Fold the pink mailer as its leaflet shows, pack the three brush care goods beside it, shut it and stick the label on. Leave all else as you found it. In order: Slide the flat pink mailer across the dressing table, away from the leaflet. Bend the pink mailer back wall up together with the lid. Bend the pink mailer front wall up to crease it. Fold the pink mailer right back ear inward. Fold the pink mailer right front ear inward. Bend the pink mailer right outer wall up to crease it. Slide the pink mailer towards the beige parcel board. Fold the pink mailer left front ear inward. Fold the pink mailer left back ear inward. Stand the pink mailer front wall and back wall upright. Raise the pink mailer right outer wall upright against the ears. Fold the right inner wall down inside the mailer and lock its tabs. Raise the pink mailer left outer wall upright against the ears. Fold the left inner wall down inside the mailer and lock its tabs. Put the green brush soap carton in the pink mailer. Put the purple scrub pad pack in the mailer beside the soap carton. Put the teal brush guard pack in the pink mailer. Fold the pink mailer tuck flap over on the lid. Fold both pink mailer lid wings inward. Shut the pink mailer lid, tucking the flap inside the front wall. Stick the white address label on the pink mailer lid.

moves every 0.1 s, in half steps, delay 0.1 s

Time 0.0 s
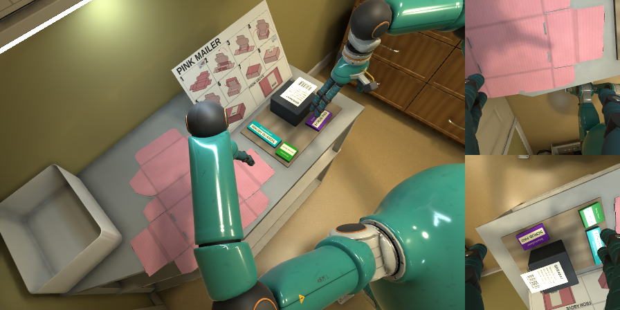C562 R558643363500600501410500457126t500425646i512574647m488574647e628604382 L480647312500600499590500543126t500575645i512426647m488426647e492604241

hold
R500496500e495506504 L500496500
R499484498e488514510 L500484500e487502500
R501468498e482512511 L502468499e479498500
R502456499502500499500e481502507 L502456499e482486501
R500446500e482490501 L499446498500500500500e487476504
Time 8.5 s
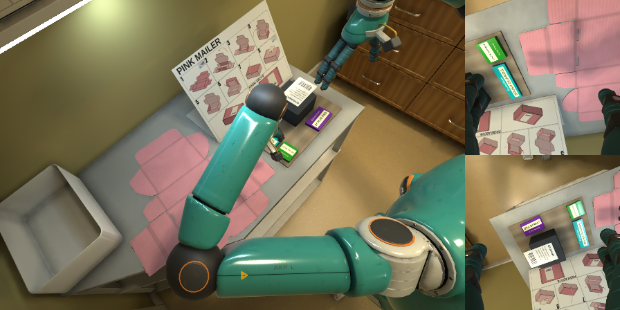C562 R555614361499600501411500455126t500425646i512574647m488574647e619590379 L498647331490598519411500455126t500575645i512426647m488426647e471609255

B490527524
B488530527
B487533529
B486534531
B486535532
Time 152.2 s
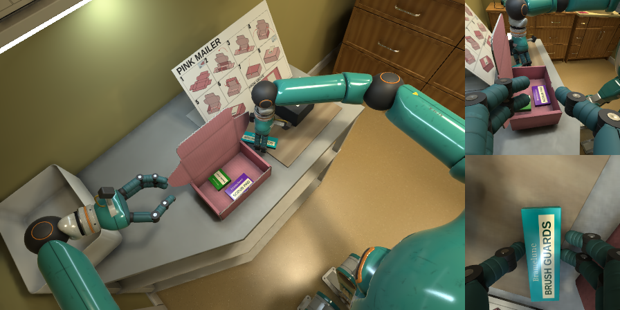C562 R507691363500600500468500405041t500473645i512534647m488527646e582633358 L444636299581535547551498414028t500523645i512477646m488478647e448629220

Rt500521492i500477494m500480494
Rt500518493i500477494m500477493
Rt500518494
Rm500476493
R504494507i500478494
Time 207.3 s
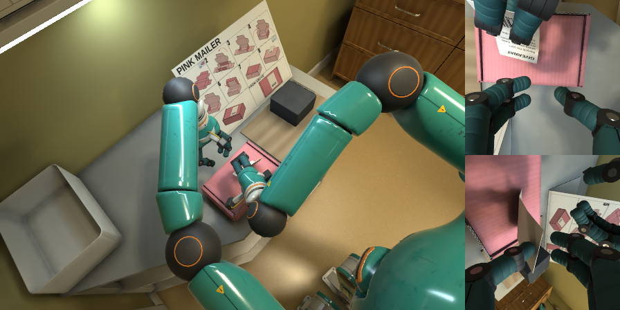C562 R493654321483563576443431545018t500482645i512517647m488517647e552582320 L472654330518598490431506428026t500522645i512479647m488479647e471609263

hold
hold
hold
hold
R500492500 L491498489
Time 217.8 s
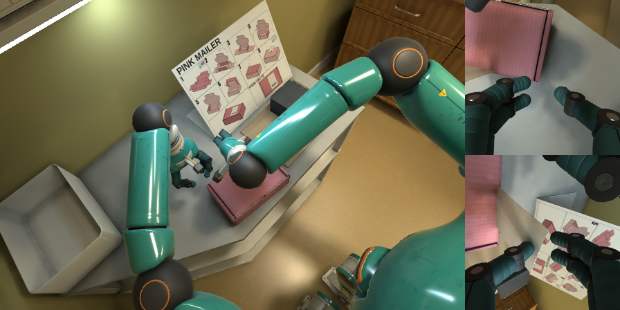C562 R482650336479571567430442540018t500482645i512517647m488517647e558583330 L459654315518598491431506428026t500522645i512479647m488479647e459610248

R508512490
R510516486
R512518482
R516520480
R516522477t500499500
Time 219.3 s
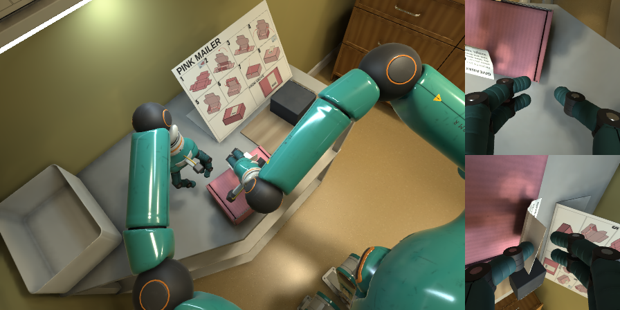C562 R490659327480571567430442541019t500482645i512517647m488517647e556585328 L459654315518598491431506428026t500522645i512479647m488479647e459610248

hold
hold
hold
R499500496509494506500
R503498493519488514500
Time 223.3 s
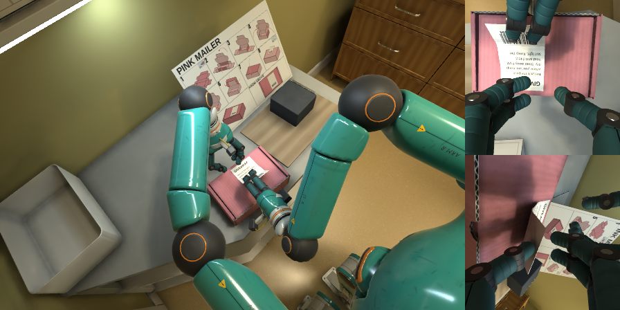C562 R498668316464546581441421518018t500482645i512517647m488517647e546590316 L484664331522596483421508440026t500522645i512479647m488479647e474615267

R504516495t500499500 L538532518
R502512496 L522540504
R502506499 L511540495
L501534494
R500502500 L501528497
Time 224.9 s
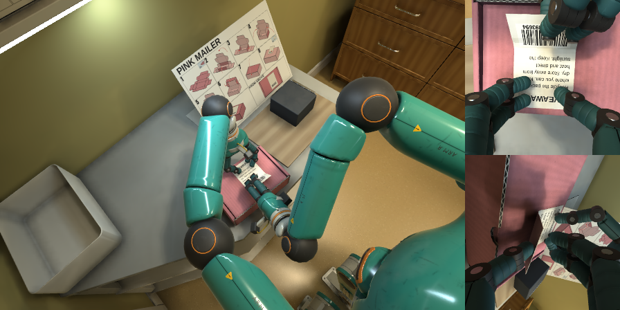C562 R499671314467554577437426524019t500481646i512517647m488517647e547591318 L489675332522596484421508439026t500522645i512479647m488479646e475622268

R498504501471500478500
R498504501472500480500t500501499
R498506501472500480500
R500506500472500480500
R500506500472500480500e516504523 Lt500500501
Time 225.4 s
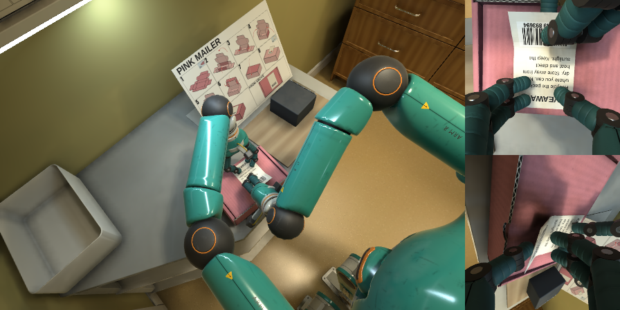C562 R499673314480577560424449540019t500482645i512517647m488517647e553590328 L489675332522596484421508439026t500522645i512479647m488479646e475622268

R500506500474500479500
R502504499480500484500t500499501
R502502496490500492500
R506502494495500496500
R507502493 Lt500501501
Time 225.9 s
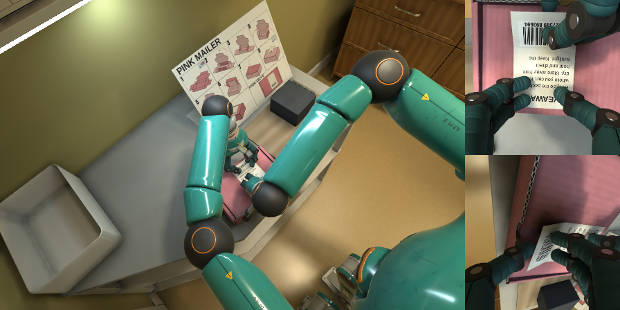C562 R500674312493590544418470548019t500481646i512517647m488517647e556592333 L489675332522596483421507439026t500522646i512479647m488479646e475622268

R506500494 Lm500499502
R504498492 Lt500501501
R506498491 Lt500501500
R506498494 L500518500t500501500m500498501
hold
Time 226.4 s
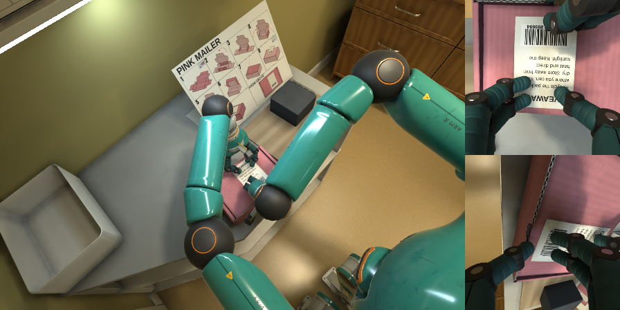C562 R502674310493590543418471549019t500482646i512517647m488517647e556592333 L490675332522596484421508439026t500522646i512479647m488480647e475622268

Lm500497501
hold
Lm500497501
hold
Lm500497501
R497502502
hold
Lm500497502
hold
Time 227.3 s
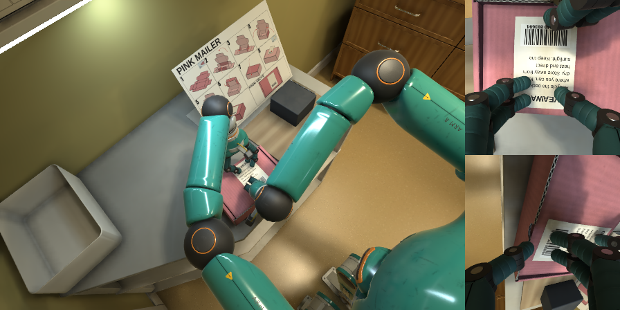C562 R502674310493590543418471549019t500482646i512517647m488517647e556592333 L490675332522596484421508439026t500522645i512479647m488479646e475622268

hold
R512490504t500493500i500507500m500507500 L500522500m500496502
R528478506t500485500i500516500m500516500 L500526500
R538472511t500481500i500520500m500520500 L500528500
R547470519i500515500
R558468529
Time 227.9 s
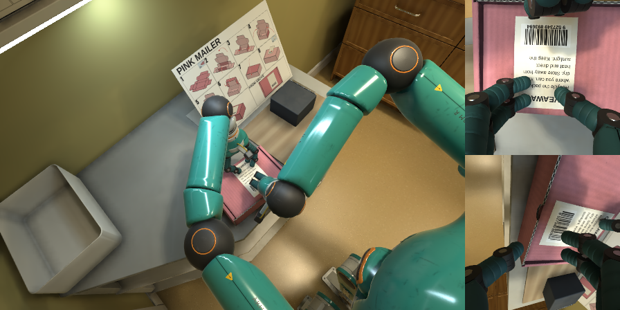C562 R510668312493590543418470548053t500465646i512534647m488534647e562587337 L490675332522596484421508439026t500522645i512479647m488479646e475622267

R566464538e565466536
R565464543m500501500e571466534
R563466547e575472534 L500524500m500495502
R561468548 L502512496
R559468549 L506498491500500500500
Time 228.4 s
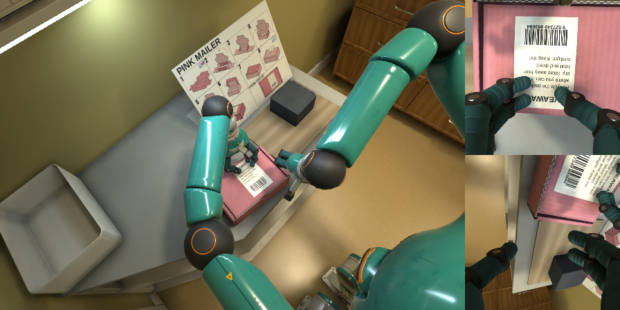C562 R528658323493590543418470548059t500462646i512537647m488537647e582579347 L490675332522596484421508439026t500522645i512479647m488479646e474622267

R557468549 L516488480
R553472544 L523484470e477488477
R535484527 L525496466500500500500t500499500m500502499
L523512470m500504499
L514528481
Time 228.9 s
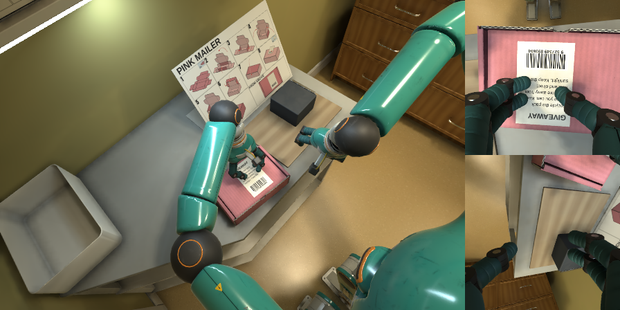C562 R539652332493590543418470548059t500462646i512537647m488537647e598577352 L495674326521597485421508439028t500523646i512479647m488476648e469621262

L503528493m500502499
L499522498
L499520498m500501500
L499508498m500502500
L501496497t500501500
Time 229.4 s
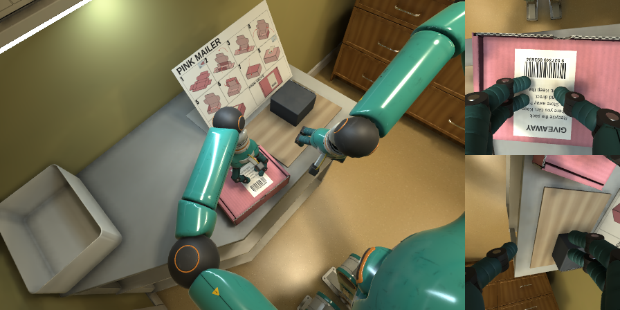C562 R539653332493590543418470549059t500462646i512537647m488537647e598577352 L496676324521597485421508439027t500522645i512479647m488477646e468622261

L510486486
L520482472
L525496466
L525514469
L515526483e492508491
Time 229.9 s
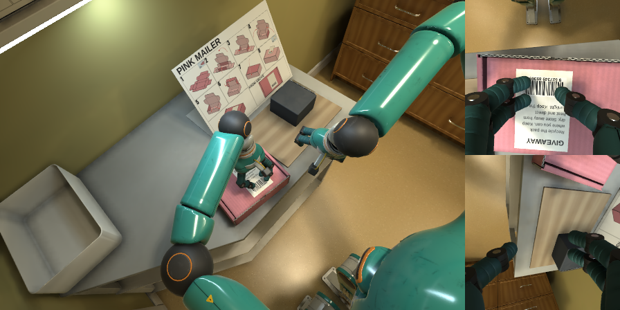C562 R539653332493590543418470549059t500462646i512537647m488537647e598577352 L501675317521596484421508439026t500523645i512479647m488479646e464623257

L504528495
L499520498m500499501
Lt500499501m500499501
Lt500499500i500502499m500501500
Lt500495499i500505499m500503500
L500520500t500492498i500507498m500506499
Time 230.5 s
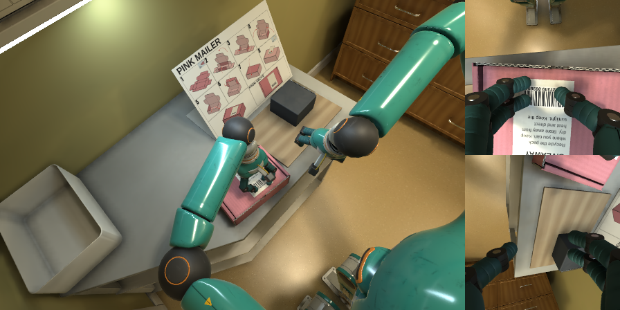C562 R539653332493590543418470549059t500462646i512537647m488537647e598578352 L501676317521597485421508439026t500522645i512479646m488479646e464623256

hold
L499516498
L496500498t500504500i500496500m500499501
L495482496t500516502i500485501m500488502
L494464494498500501500t500522503i500478502m500481502
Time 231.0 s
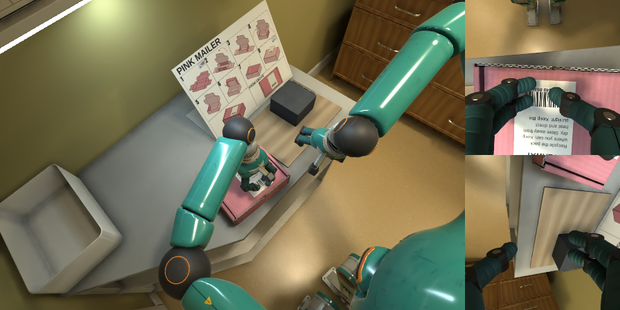C562 R539653332493590543418471549059t500462646i512537647m488537647e598578352 L502676317522596485421508439017t500517643i512483645m488482645e464623256

L492454491t500519502m500482501
L481452479
L467450465i500495500m500495500
L453450447
L442448435e463468431
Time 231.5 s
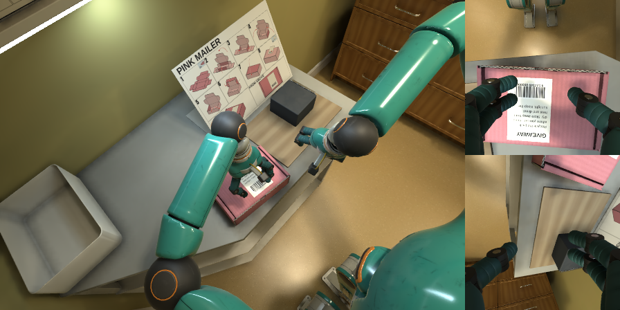C562 R539653332493590543418471549059t500462646i512537647m488537647e598578352 L495662309521597485421508439058t500539646i512463647m488463647e459616248

L431444421e463458419
L429446420e468452413
L456468448e483466442
L484488484e496490483
Le500502500
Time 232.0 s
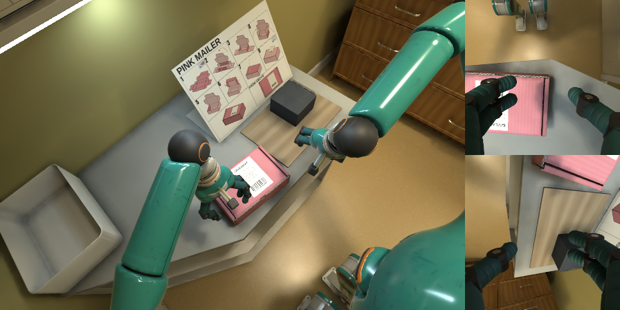C562 R539653332493590543418470549059t500462646i512537647m488537647e598578352 L481651293521597485421508439059t500539646i512462647m488462647e452607231

hold
hold
hold
hold
hold
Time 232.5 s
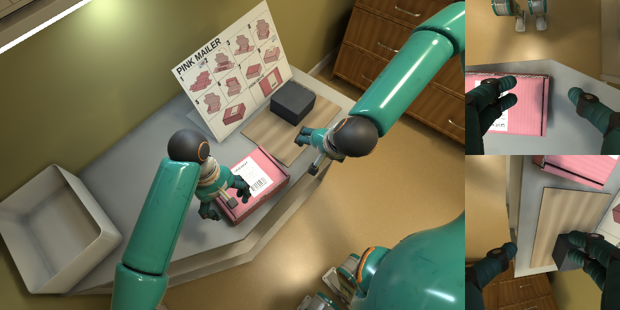C562 R539653332493590543418471549059t500462646i512537647m488537647e598577352 L481651294521596484421508439059t500539646i512462647m488462647e452607232

hold
hold
hold
hold
hold
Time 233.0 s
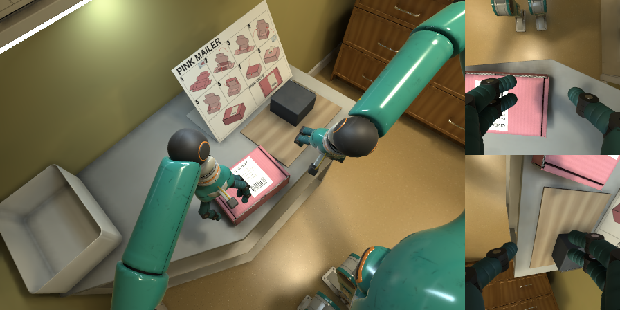C562 R539653332493590543418471549059t500462646i512537647m488537647e598577352 L481651294521596484421508439059t500539646i512462647m488462647e452607232

done
